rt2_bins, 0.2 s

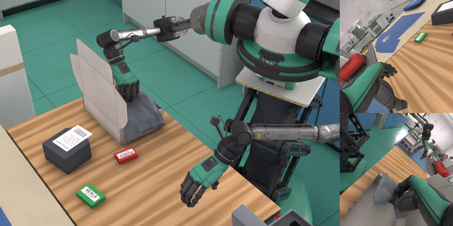R 370 -403 131, 1 0 -100, 32 95 0, 0, tips 15 37 125, 22 53 125, 4 53 126, -12 48 122, -28 49 109. L 612 32 126, 1 -2 -100, -87 48 -2, 81, tips 15 1 124, 21 -94 125, 4 -94 125, -12 -95 122, -28 -96 107. Base. Camera 1397 463 1144, -64 -44 -63, -56 83 0

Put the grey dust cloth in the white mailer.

0 120 104 108 121 131 128 255 128 128 128 128 128 128 128 128 128 128 128 128 128 128 128 138 134 125 128 129 149 42 128 128 128 128 128 128 128 128 128 128 128 128 128 128 128 128 128 128
